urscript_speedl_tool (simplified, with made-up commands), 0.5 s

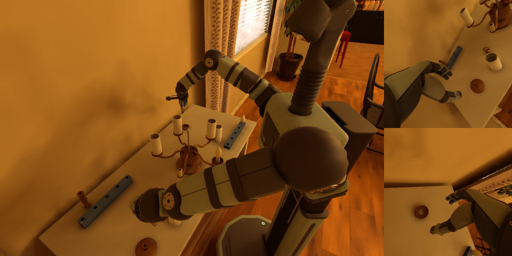R -73 672 1114, 3 100 -1, 2 1 100, 71, tips 12 -2 105, 20 81 105, 5 81 106, -8 34 55. L -138 552 315, 1 100 -1, 69 -2 -72, 42, tips 13 -12 104, 20 -66 106, 5 -67 106, -8 -34 55. Base. Camera 1642, -1 60 80, 100 2 0

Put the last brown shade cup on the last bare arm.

right: speedl(in_tool([-0.008, 0.071, 0.207, -0.01, 0.03, -0.44]), a=5)
right: rq_move(32)
right: set_thumb([0.000, 0.000, 0.000])
right: set_index([0.000, 0.000, 0.000])
right: set_middle([0.000, 0.000, 0.000])
right: set_ring([0.000, 0.000, 0.000])
left: speedl(in_tool([0.000, -0.001, 0.000, 0.00, 0.00, 0.00]), a=5)
left: rq_move(122)
left: set_thumb([0.000, 0.000, 0.000])
left: set_index([0.000, 0.000, 0.000])
left: set_middle([0.000, 0.000, 0.000])
left: set_ring([0.000, 0.000, 0.000])
set_base([0.000, 0.000, 0.000])
